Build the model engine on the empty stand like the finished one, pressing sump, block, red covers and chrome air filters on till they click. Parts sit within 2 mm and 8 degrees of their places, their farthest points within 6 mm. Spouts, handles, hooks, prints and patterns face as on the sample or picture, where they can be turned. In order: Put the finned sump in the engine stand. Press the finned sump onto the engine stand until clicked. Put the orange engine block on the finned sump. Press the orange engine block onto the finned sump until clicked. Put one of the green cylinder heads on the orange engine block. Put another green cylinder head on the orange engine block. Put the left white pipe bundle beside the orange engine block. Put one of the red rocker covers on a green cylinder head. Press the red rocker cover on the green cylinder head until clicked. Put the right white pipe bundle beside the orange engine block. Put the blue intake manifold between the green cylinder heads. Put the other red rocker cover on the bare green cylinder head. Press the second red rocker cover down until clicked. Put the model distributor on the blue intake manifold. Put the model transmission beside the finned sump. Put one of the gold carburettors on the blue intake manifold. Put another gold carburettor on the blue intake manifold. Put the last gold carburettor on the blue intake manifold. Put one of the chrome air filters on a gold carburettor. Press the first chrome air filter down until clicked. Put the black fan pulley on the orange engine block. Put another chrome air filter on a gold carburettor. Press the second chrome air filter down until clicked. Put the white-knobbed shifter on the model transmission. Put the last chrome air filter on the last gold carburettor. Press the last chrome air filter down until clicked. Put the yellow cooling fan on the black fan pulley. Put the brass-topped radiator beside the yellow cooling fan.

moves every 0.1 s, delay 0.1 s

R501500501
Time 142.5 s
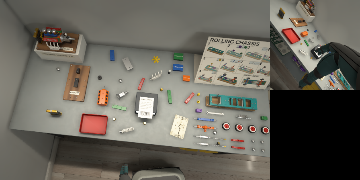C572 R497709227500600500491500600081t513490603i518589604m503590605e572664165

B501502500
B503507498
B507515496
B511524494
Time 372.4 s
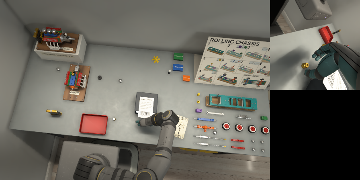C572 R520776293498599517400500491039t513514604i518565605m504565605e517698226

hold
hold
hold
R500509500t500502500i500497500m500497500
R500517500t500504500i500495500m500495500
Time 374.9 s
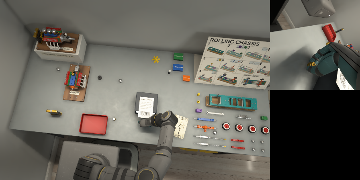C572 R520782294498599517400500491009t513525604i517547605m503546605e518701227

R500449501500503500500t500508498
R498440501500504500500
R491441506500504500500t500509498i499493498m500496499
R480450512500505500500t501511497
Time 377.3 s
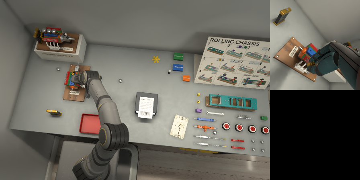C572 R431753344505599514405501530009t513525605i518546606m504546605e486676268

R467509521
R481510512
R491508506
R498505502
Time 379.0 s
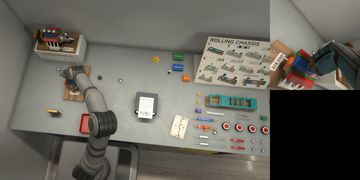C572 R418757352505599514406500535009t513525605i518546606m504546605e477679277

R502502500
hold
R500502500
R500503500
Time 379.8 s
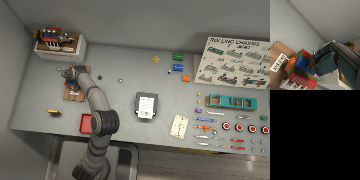C572 R418759352503599511406499535009t513525605i518546606m504546605e479681279

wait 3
Rt501509498i499494498m500497499
R500500500t500503499i500498499m500499499
Rt500499500i500501500m500501500
R501499500t500499500i500501500m500501500
R501495500t500498500i500502500m500502500
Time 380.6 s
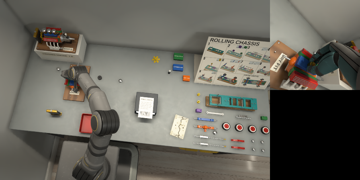C572 R418760352503599511406499535011t512524605i518547606m503547605e479681279

R501490500t500498500i500502500m500503500
R500485500t500495500i500507500m500508500
R500484499t500492500i500512500m500512500
R500488499t500495500
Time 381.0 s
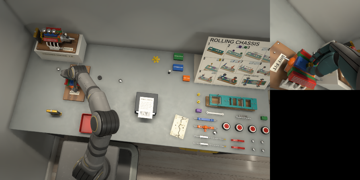C572 R418757352503599511406499535017t512521605i518550606m503551605e479680278

Rt500499500
hold
Ri499501500
hold
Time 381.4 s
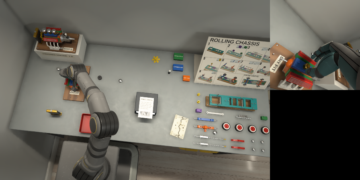C572 R418754351503599511406499535030t512518605i518561606m503561605e479679277

hold
B499504501
B494515501
B488530501
B483543501
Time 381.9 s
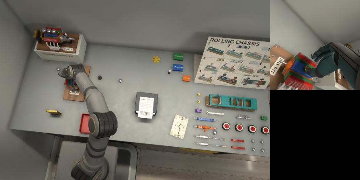C572 R415755351502599511406498535030t512518605i517561606m503561605e477679276

B480551501
B480552501
B482546501
B487535501
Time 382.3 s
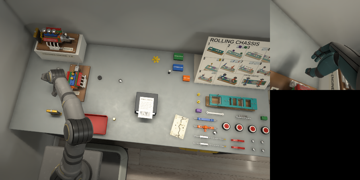C572 R395754345503599511406499535030t512518605i517561606m503561605e457679271

R503500501 B492520501
hold
hold
hold
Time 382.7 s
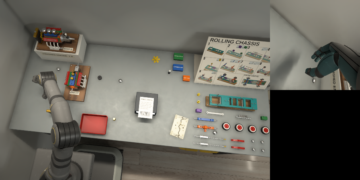C572 R385754342503599511406499535030t512518605i517561606m503561605e446679268

hold
hold
hold
R502500500
R506500497500502500500t500496500i500504500m500504500
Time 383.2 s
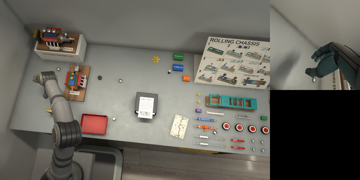C572 R385755343503599511406499535030t512518605i517561606m503561605e447679269

R513501494500504500500
R527503487499507501500
R540506481499510501500
R552509476498514501500
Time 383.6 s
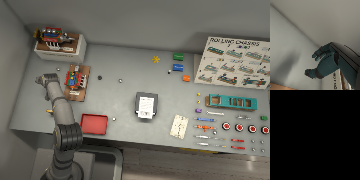C572 R390755340503599511408498539038t512514605i517564606m503564605e448678266

R558511473498516501500
R561513472498516502500
R562514471498516502500
R562514471498517502500
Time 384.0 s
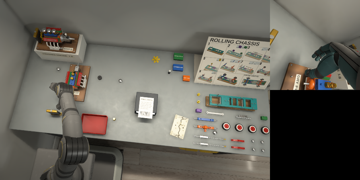C572 R406758333503600509415498552038t512514605i517565606m503565605e455674255

R562514471498517501500
R562514471497517501500
R562514471497517501500
R562513471497517501500
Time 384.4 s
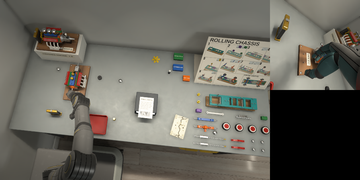C572 R428763322502600506428498569038t512514605i517565606m503565605e462673242

R562513471498517501500
R562513471498517501500
R562514472498517501500
R562514471498517501500
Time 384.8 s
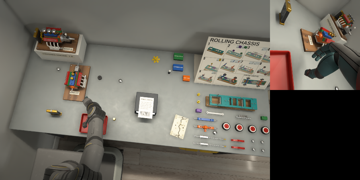C572 R448768313502600503442498582038t512514605i517565606m503565605e467674231

R561514472498516501500
R558514473498515501500
R552515476498514501500
R539514482498511501500
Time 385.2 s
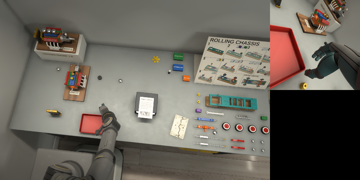C572 R468772304500600501458499591038t512514605i517565606m503565605e470677222

R526511488
R513507494499504500500
hold
hold
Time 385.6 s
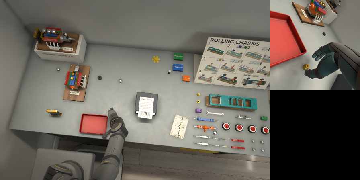C572 R476776300500600500465500594038t512514605i517565606m503565605e472679218

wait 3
R500500501
R500500502
hold
hold
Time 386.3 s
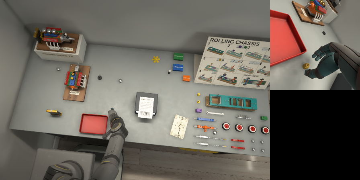C572 R477776300500600500466500594038t512514605i517565606m503565605e472679219

hold
hold
R500509500t500507500i500494500m500495500
R499516499
R499520499500499500500i500494500m500495500
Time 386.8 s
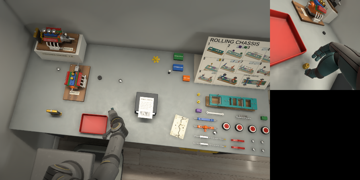C572 R477777300500600500466500594033t512517605i517562606m503563605e472679219

R499517500t500505500i500493500m500495500
R500511500t500505500i500493500m500495500
Rt500505500i500493500m500495500
Rt500505500i500493500m500495500
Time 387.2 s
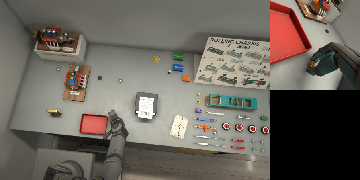C572 R476782300500600500465500594021t512522605i517555606m503557605e475683220

Rt500505500i500493500m500495500
Rt500505500i500493500m500495500
Rt500500499i500498499m500494500
Rm500494500
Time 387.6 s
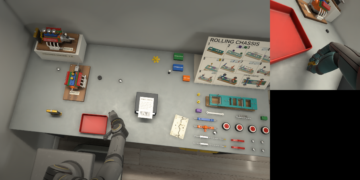C572 R476783300500600500465500594012t512526605i518549607m503551605e476683220

R500500501t501504499i500496498m500499499
Rt501510498i500492498
Rt501513497i500491498m500500499
Rm500498499
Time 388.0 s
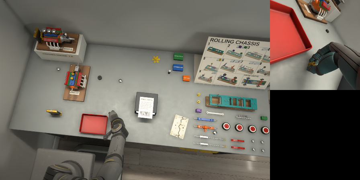C572 R476783300500600500465500594010t512526605i518548606m503550605e476683220

Ri499491497
Rm500497498
hold
R500497500t502511497
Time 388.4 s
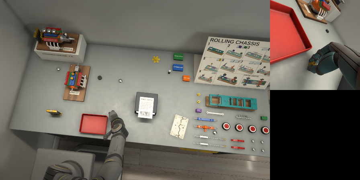C572 R476783300500600500465500594009t512527605i518547606m503550605e476683220

R500491501i499491497
R496483504500497500500t502512497
R490474509500494500500
R479470517500489501500m501497499
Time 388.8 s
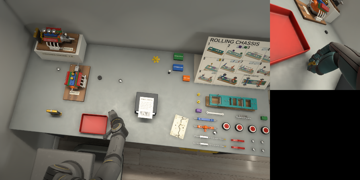C572 R476780300500600500465500594009t512527605i519547606m503549605e474682220

R467471526500485501500i498490496
R457474534500481501500t502512496
R451478539500479501500
R448480541500478501500t503513496m500496499
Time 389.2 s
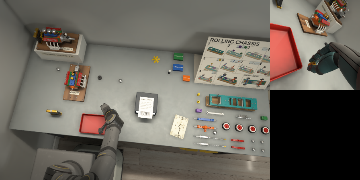C572 R466770308499600500449500586009t512527605i517547606m504550605e471678224

R447481541500479502500
R446481542500479502500
R446480542500479502500
R447480542500478501500
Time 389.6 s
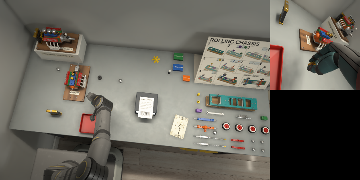C572 R448764321498600499430499571009t512527605i517547606m504549605e471678236

R447481541500478501500
R447482541500479501500
R448482541500479501500
R452486537500481501500
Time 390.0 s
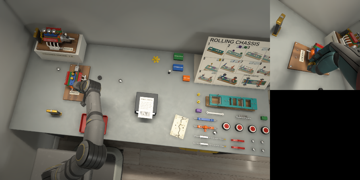C572 R431758335497600498415499552009t512527605i517547606m504549605e468682251

R461493530500484501500
R472500521501489501500
R484505512501494501500
R493506506
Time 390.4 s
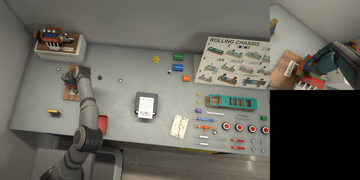C572 R419756344497600497407498537009t512527605i517547606m504549605e464688265

hold
hold
hold
hold
hold
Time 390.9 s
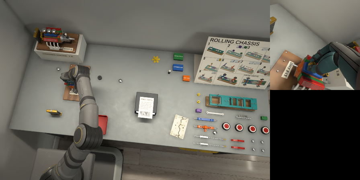C572 R417757345496600498407497535009t512527605i517547606m504549605e463689267

hold
hold
R501499499
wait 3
R500500501498500501500
R500501501497500501500
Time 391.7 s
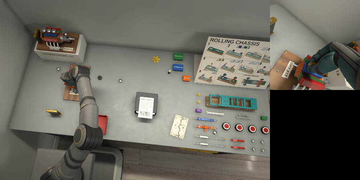C572 R418757345496600498407497535009t512527605i517547606m504549605e463689267

R500503501
R500504500
R501505500
R501506500
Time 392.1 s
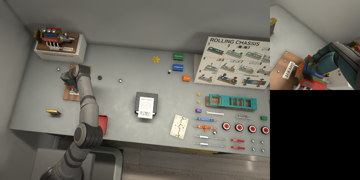C572 R417758345495600495407497536009t512527605i517547606m504549605e463690268

R500506500
R500506500
hold
hold
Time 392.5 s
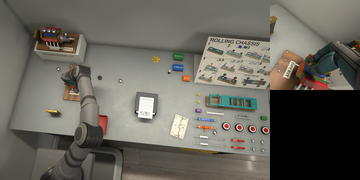C572 R418760345495600496407497536008t512527605i517547606m504549605e463691268

hold
Rt501514496i500490497
hold
hold
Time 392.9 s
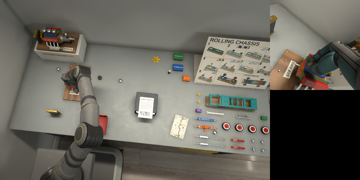C572 R418760345495600496407497536008t512527605i517547606m504549605e463691268

Rt501507498i499495498m500498499
R500500500t501500500i499500500m500499500
Rt500499500i499501500m500501500
R500499500t500498500i499502500m500502500
R500495500t500498500i500502500m500503500
